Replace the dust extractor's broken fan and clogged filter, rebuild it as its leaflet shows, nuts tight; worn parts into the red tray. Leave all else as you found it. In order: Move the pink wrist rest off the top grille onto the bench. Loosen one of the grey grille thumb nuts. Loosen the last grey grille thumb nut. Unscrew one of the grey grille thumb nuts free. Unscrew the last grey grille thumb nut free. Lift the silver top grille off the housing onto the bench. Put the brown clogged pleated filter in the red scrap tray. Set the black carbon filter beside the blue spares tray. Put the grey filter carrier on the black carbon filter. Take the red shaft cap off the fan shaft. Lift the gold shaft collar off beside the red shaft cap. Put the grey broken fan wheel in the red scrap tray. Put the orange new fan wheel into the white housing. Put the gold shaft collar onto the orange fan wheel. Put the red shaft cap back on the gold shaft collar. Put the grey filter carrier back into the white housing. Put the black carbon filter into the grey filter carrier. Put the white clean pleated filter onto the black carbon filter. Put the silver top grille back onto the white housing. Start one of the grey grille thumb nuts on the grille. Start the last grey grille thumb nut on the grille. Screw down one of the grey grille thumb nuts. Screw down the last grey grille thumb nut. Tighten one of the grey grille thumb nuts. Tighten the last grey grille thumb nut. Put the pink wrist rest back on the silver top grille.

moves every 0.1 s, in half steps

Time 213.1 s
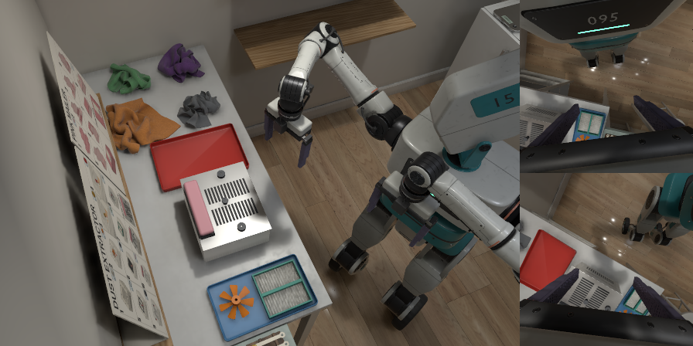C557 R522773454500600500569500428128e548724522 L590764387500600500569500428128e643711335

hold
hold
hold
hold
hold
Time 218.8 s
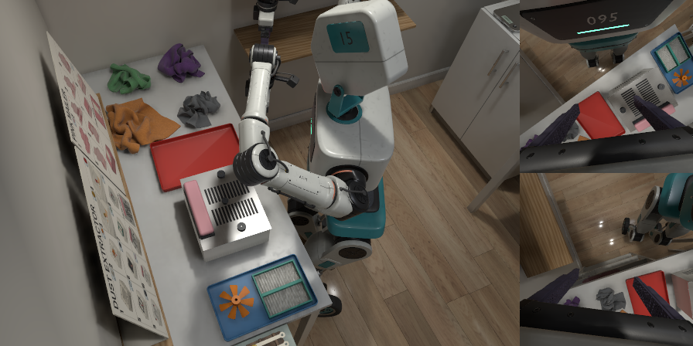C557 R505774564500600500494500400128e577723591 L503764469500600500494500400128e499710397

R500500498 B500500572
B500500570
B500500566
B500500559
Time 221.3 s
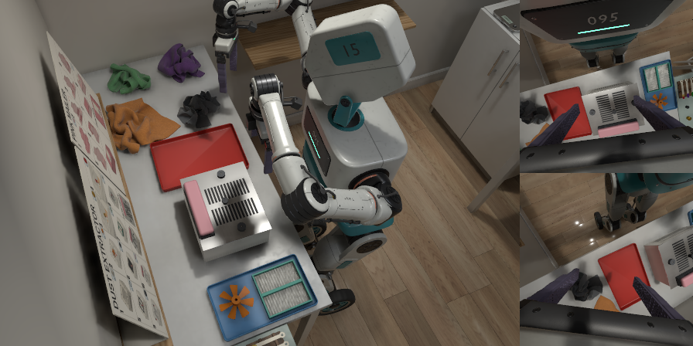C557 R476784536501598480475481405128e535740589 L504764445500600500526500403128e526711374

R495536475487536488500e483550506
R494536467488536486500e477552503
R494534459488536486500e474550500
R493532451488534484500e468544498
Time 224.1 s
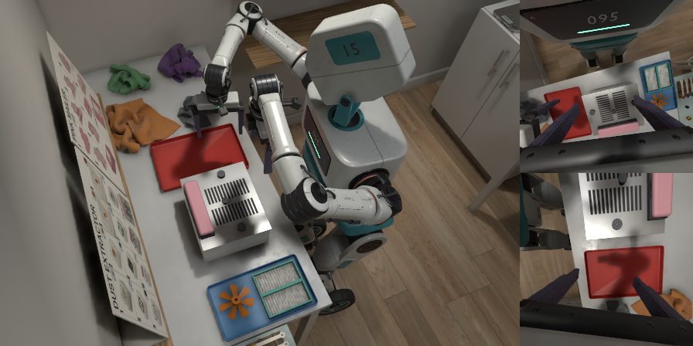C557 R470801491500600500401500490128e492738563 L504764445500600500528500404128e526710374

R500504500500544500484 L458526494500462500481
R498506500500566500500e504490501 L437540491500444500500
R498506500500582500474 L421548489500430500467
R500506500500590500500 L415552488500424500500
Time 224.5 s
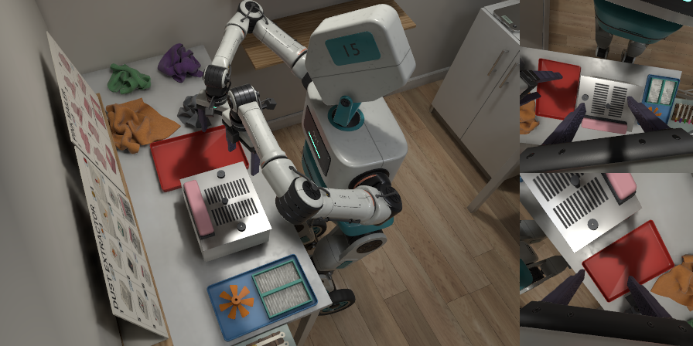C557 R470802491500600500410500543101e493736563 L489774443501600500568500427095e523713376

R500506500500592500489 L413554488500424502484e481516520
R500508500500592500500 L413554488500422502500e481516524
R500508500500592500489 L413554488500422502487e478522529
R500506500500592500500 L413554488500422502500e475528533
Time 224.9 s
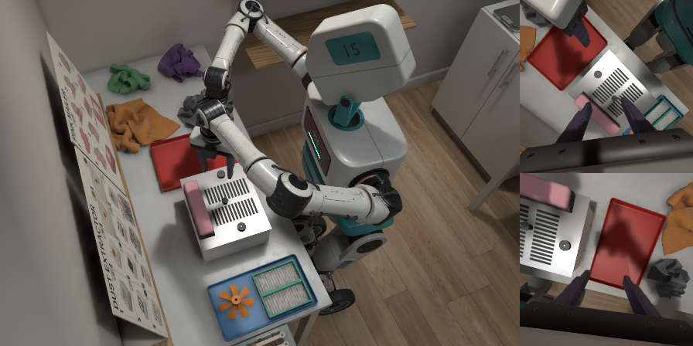C557 R470804491500600500461500592079e493736563 L469786440501600500598499479069e518718382

R500506500500592500489 L413554488500422502488e473532537
R500506500500592500500 L419554489500424502500e472538539
R500508500500592500489 L429556490500430502500e477538537
R500508500500594500500 L452550493500458502500
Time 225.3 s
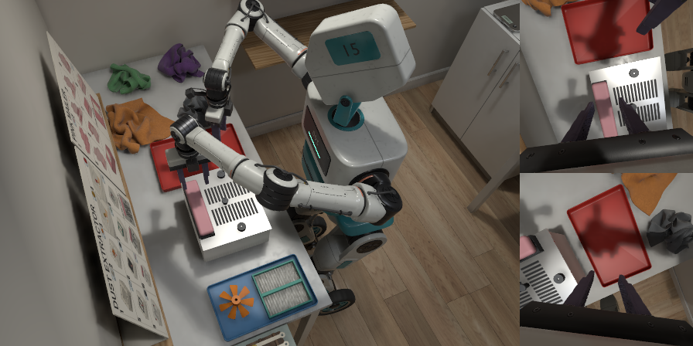C557 R470806491500600500531500595057e494734563 L453798437501600500595499533057e512726391

R500506500500592500490 L478540499499486504500
R500506500500588500500e504492501 L494522501
R500506500500582500496 L500506500
R500504500500564500500
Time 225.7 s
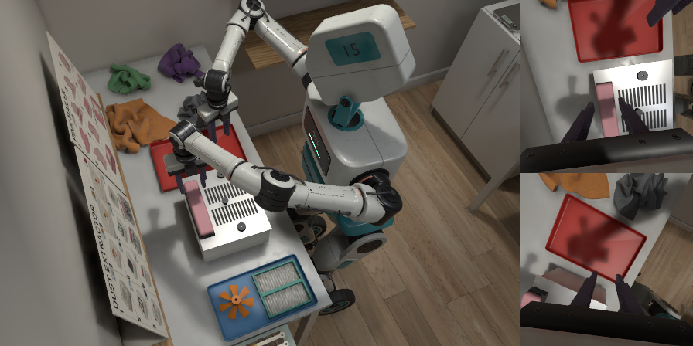C557 R470807491500600500582500557043e494733562 L451802437500600500594500535057e510729391

R500502500500542500500
R500502500500522500500
hold
hold
hold
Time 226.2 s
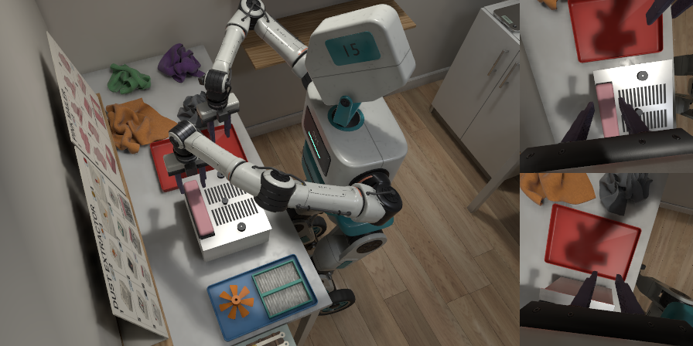C557 R470807491500600500590500544043e494733562 L451802437500600500594500535057e510729391

L498514500
L498526500
L500532500
L502530500
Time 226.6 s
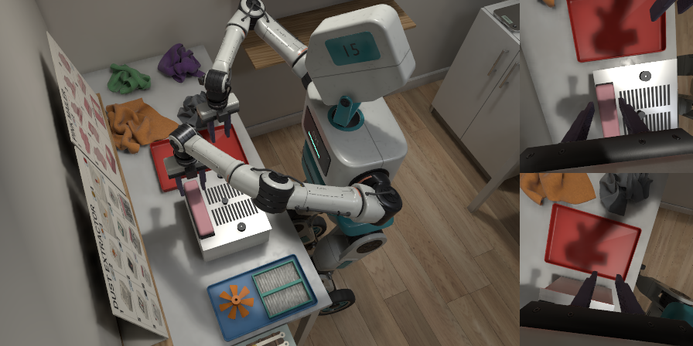C557 R470807491500600500589500545043e494733562 L451807437500600500594500535057e510731391

L500526500
L500522498
hold
L500504500
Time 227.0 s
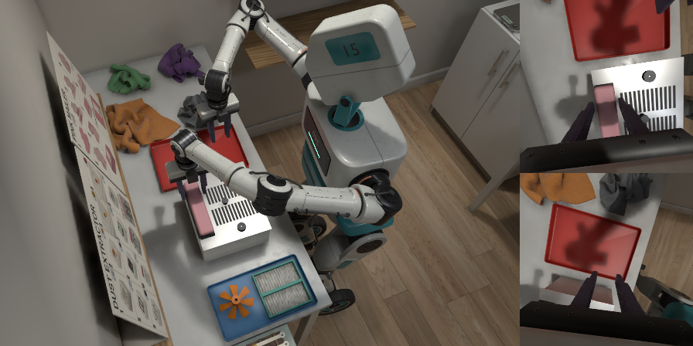C557 R470807491500600500589500545043e494733562 L451811437500600500594500535057e509733390

hold
L500500500500500498460
L500500500500500498460
L500500500500500500460
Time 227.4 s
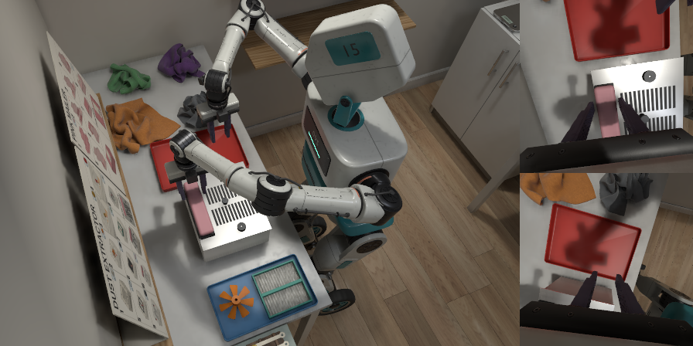C557 R470807491500600500589500545043e494733562 L451812437501600500594500535057e509734391

hold
L498498500500500500460
L498498500500500500490
L500498500500500500490
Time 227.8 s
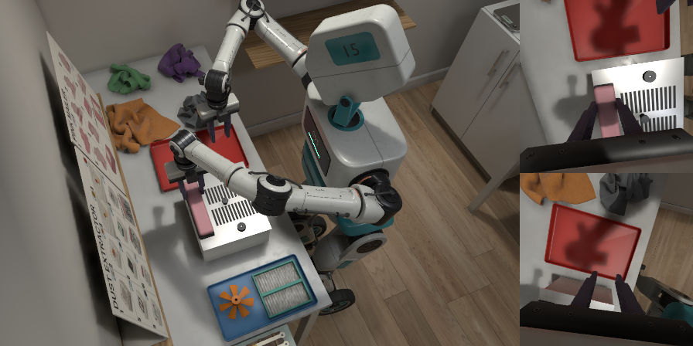C557 R470807491500600500589500545043e494733562 L451812437500600500594500535045e509734391

L502498500500500500490
hold
L500500500
hold
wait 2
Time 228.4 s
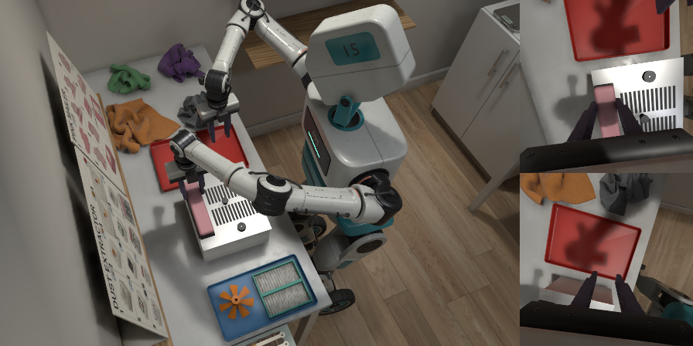C557 R470807491500600500589500545043e494733562 L451812437500600500594500535045e509734391

L500484500
R501500496 L500470500
R503500476 L500464500
R505500450 L501464496500506500500
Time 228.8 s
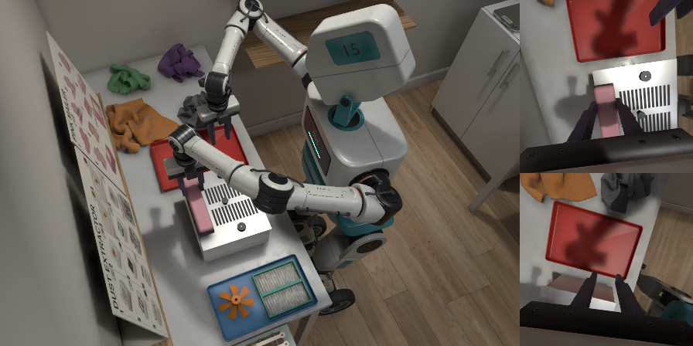C557 R470807488500600500589500545043e493732560 L451806437500600500594500534045e510732391

R504500426e467472433 L500466474500528500500
R505500408e463472418 L499472445500550500500
R505500402 L499484421500564500500
R507500406 L497496405500570498500
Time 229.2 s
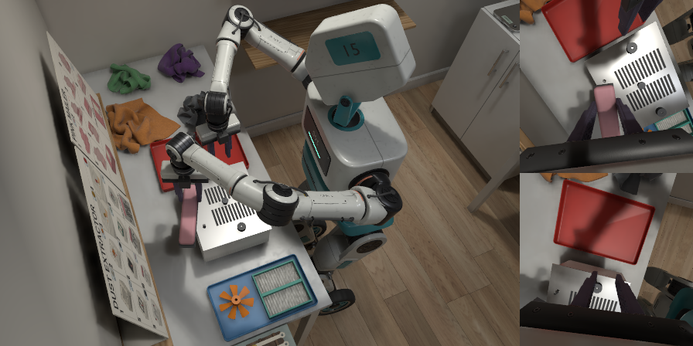C557 R471807467500600500589500545043e485727543 L450801424500600501600500494045e512729382

R504500428 L499500401498572498500
R505502452 L499500401498574500500
R503500476 L497498401498574500500e524506443
L498500399498572500500e521508448
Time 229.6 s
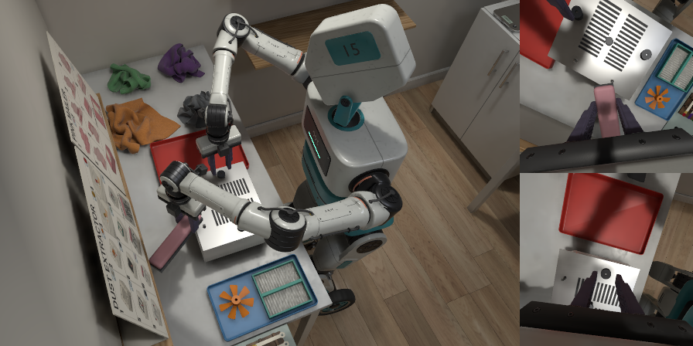C557 R472807458500600500589500545043e481726532 L450801401500600500581500441045e516732368

L498500399498572500500e523510453
L499502403498572500500
L498516415498562500500
L497538433500548500500
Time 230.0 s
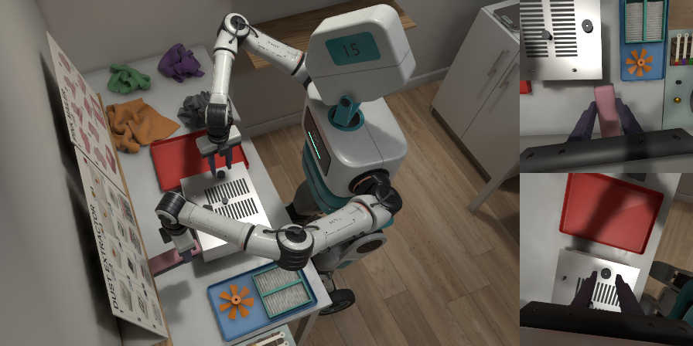C557 R472807458500600500589500545043e482726532 L449804381500600501542500409045e520735358

L499564464500528500500
L499582490
L500590500
L500590500
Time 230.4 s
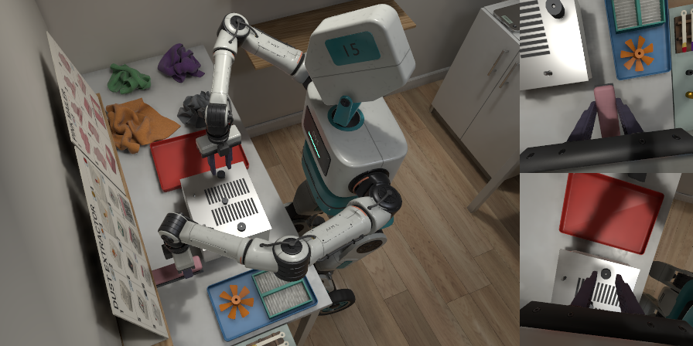C557 R472807459500600500589500545043e482726532 L449822378501600500535500406045e520744355

L500588500
L500582502e494532503
L500564502
R500500500 L500546500
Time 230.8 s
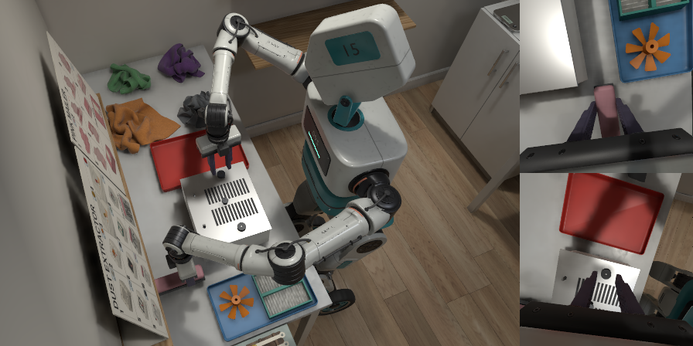C557 R472807459500600500589500545043e482726532 L449839378501600501535500406045e518752355

L500530498
L498518500
hold
L502502500
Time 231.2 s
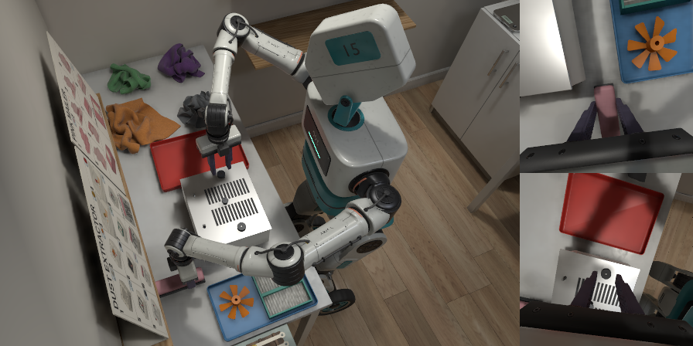C557 R472807458500600500589500545043e481726532 L449842378500600500535500406045e518755356

hold
hold
L502502500500500500512
hold
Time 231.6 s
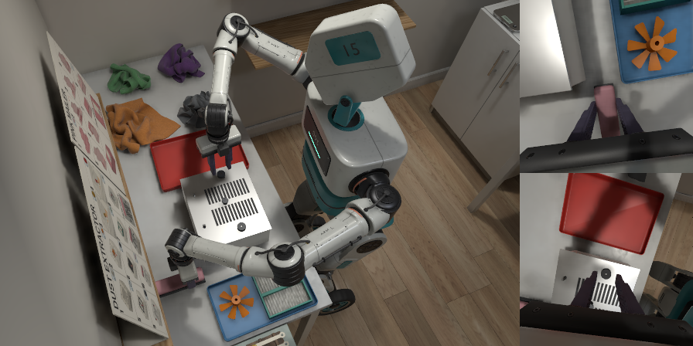C557 R472807458500600500589500545043e481726532 L449842378500600500535500406045e518754355

L500502500
hold
hold
hold
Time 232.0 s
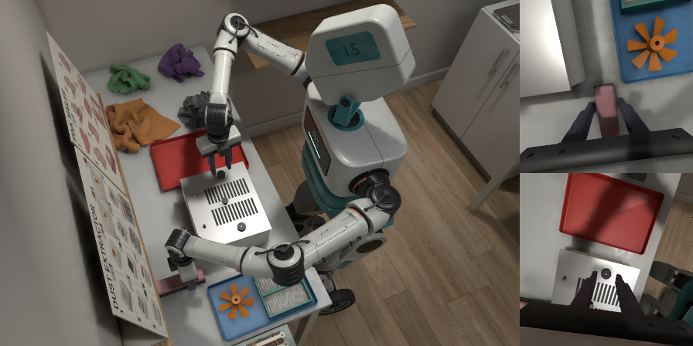C557 R472807458500600500589500545043e481726532 L449843378500600500535500406057e518755355

L500496500
L500480500
L500460500
L500444500
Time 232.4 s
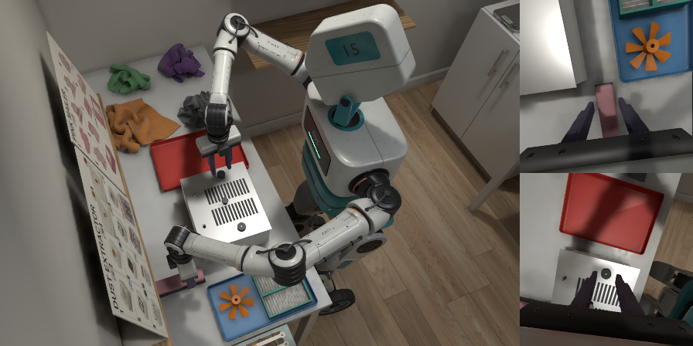C557 R472807458500600500589500545043e481726532 L449837378500600500535500406057e519752355

L500432500500500498497
L500418500
L502406502500502500494
L509404507500506500500
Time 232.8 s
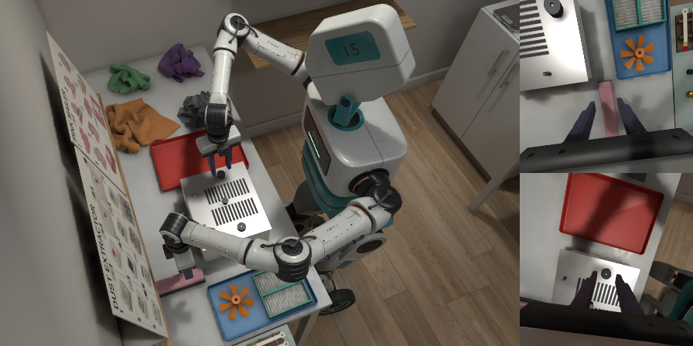C557 R472807458500600500589500545043e481726532 L450817378500600500534500406051e520744354

L522414517500512500500
L545448537500530498500e524462485
L567480554500548498496
L577494559500554500500
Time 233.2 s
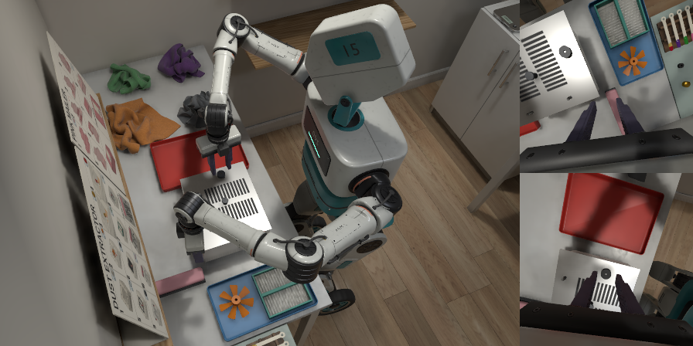C557 R472807458500600500589500545043e482726532 L461808387500600500507500400047e526736351

L578498561500554500500
L580500563500556498500
L580502563501556496496
L576502561502552498500e509492495
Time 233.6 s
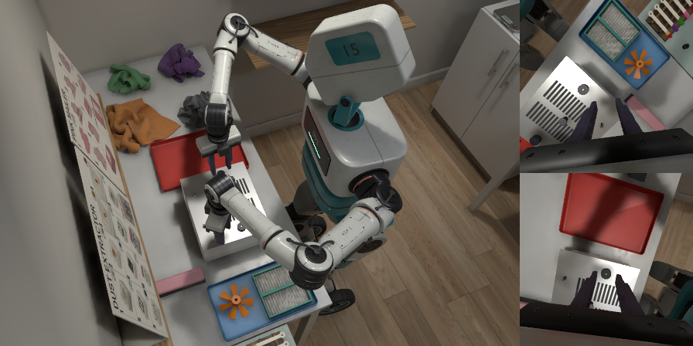C557 R472807458500600500589500545043e482726532 L479807401499600499466499406043e530735346

L571502556502548498500e506490499
L557500544500538498500
L536500529500526498500
L518502515
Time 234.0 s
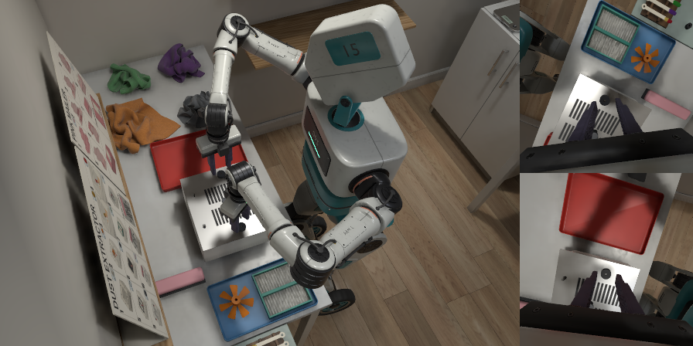C557 R472807459500600500589500545043e482726532 L490807409500600499443499418043e531733347

L505502505502504498500
hold
hold
R498518500 L500520500
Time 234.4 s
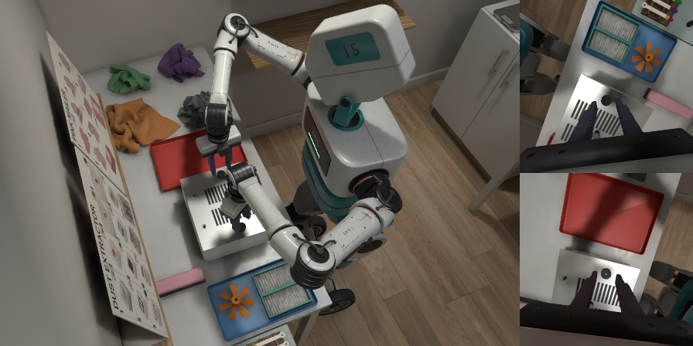C557 R472808458500600500589501545043e482726532 L490808410500600500442500418043e531733346

R498536498 L500538500
R498542498 L500540500
R500534500 L500532500
R502518502 L502518500
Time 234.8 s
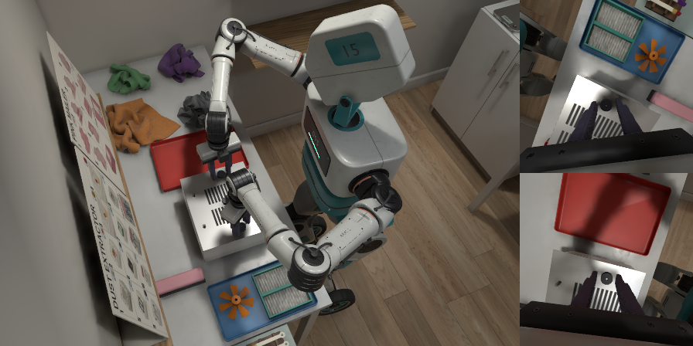C557 R472816458500600500589500545043e480730531 L490816410500600500442500418043e529737346

R500504500
hold
R500500500500500498460 L500500500500500500460
R500500500500500498460 L500500500500500500460
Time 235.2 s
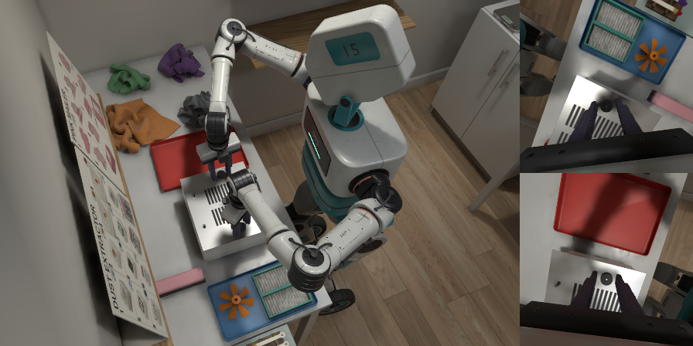C557 R472816458501600500589500545043e480730531 L490816410500600500442500418043e529737346

R500500500500502500460 L500500500500500500460
R500500500500500500463 L500500500500500500465
hold
hold
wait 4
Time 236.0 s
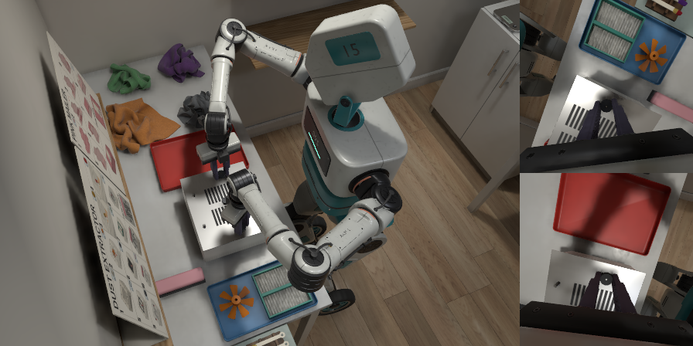C557 R472816458501600500589499545026e480730531 L490816410500600500442500418026e529737346

R498500500500454502500 L500500500498452500500e499488504
R498500500500406502500 L500500500498404500500
R500500500498390502500e497510504 L500500500500390500500
R500500500498390500500 L500500500500390500500e503478506
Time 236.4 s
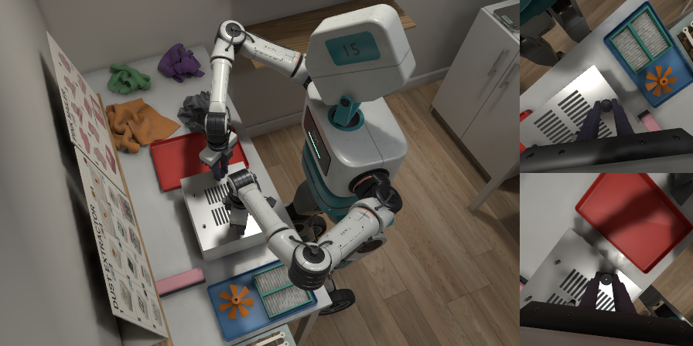C557 R472816458500600500551500586026e479732531 L490816410500600500496500400026e530735347

R500500500498390500500 L500500500498390500500
R500500500498390500500 L500500500498390500500
R500500500498390500500 L500500500500390500500
R500500500498390500500 L500498500500390500500e503480508
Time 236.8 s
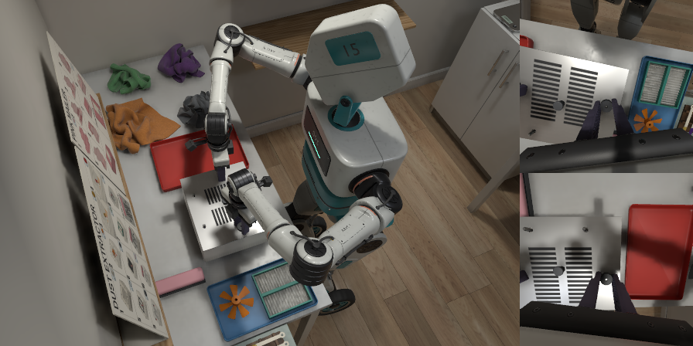C557 R472816458500600501469500595026e478736532 L490816410500600500573500431026e530731348

R500500500498390500500 L500500500500388500500
R500500500498388500500 L500500500500388500500
R500500500498388500500e499508506 L500500500500390500500e503478510
R500500502498390500500 L500498500500390500500
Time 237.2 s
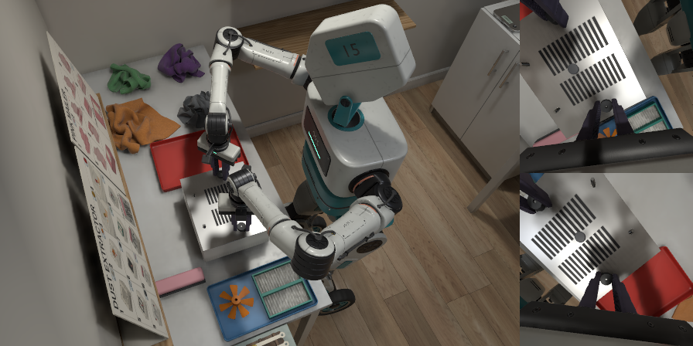C557 R472816458500600500408500539026e477739532 L490816410500600500599500510026e531727350

R500500502498390500500 L500498500500390500500
R500500502500390500500 L500498500500390500500e502478512
R498500502500390500500 L500498500500390500500
R498500502500390500500 L500498500500390500500e504474517
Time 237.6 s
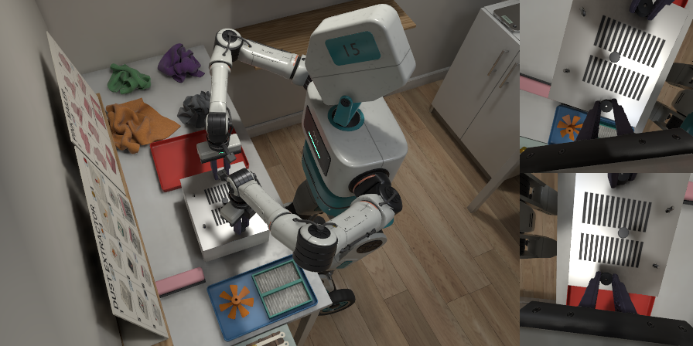C557 R472816458500600500410500456026e477742533 L490816410500600500558500582026e531722352

R498500502500390500500 L500498500500388500500
R498500502500390500500e498508498 L500498500500388500500
R498500502500390500500 L500498500500390500500
R498500502500390500500 L500498500500390500500e507468523
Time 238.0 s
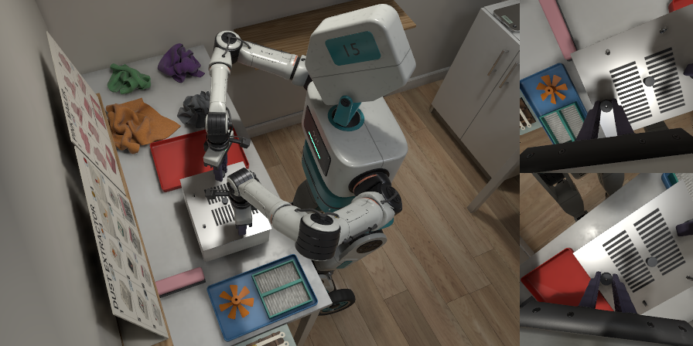C557 R472816458500600500474500403026e476744533 L490816410500600500476500597026e532716356

R498500502500390500500 L500498500500390500500e504480515
R498500500500390500500 L500498500500390500500
R498500500500388500500e500504502 L500498500500390500500e500500500
R498500500498396502510 L500498500500398500511
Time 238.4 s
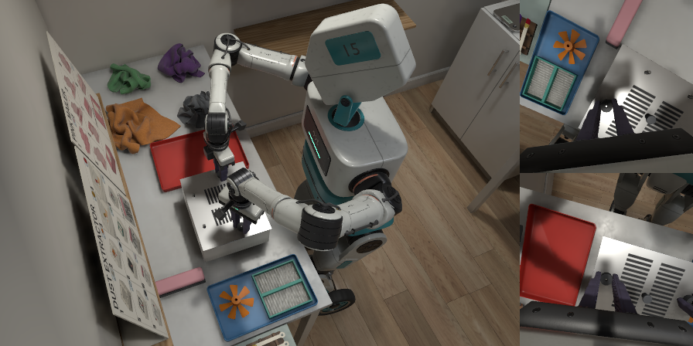C557 R472816458500600500556500417026e476746533 L490816409500600500411500546026e533713359

R498500500498438500500 L500498500500436500500
R498500500500480500500
L500500500
hold
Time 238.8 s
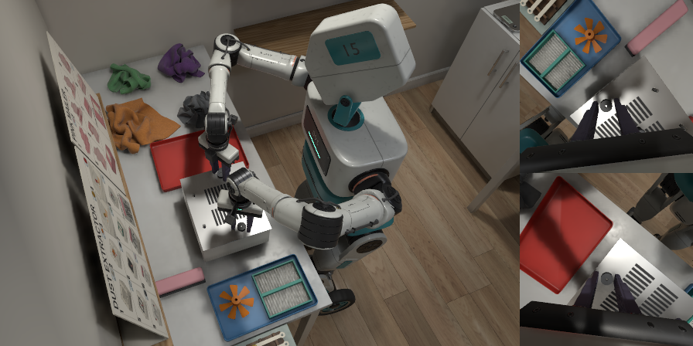C557 R472816458500600500577500436036e476746533 L490816409500600500402500519037e533712360

hold
hold
R500500500500550500500 L500500500500550500500
R500500500500600500500 L500500500500600500500
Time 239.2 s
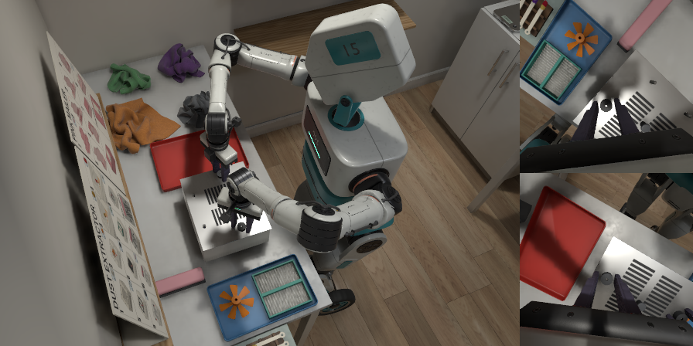C557 R472816458500600500557500418036e476746533 L490816410500600500411500545037e533713359

R500500500500614500500e502490500 L500500500500614500500
R500500500500614500500 L500500500500614500500
R500500500500616500500 L500500500500616500500
R500500498500616500500e502486500 L500502500500616500500
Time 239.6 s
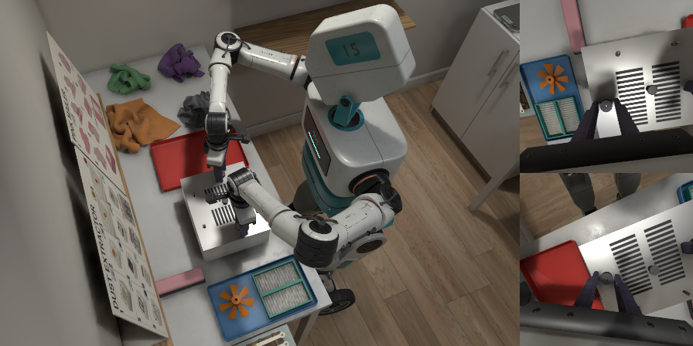C557 R472816458500600500472500404036e476745533 L490816410500600500479500598037e531720353

R500500498500616500500 L500502500500614498500
R500500500500616500500 L500500500500614500500e498520488
R500500500500614500500 L500500500502616500500
R500500500500614500500 L500500500500616500500
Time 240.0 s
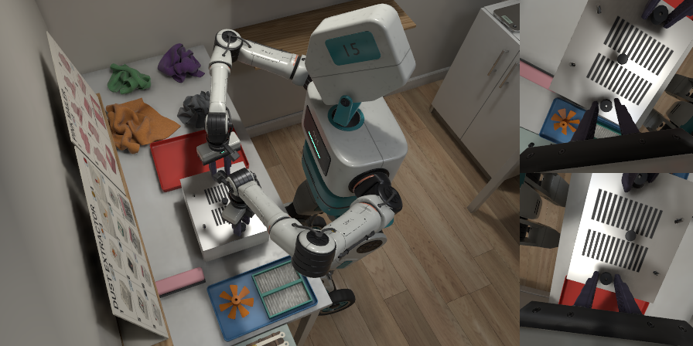C557 R472816458500600500408500461036e477742533 L490816410500600500563500578037e531726350

R500500500500616500500e504484501 L500500500500616500500e497518492
R500500502500616500500 L500500500500616500500
R502498500500616500500 L500500500500614500500
R500498500500616500500 L500500500500614498500e497518494
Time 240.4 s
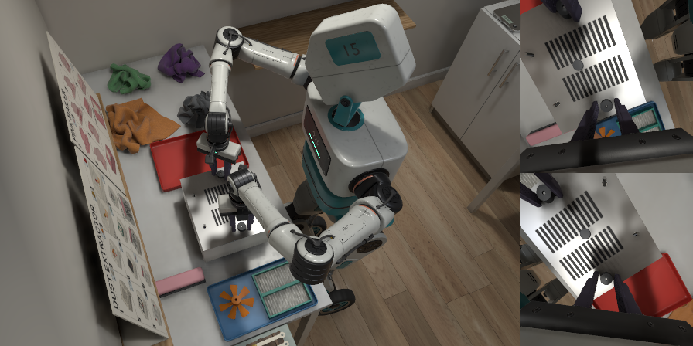C557 R472816458500600500412500548036e477739533 L490816410500600500600500500037e530731348

R500500500500616500500 L500500500500616498500
R500502500500616500500e505482497 L500500500500616500500
R500500498500614500500 L500500500500616500500
R500498500500614500500 L502500500500616500500e499512496
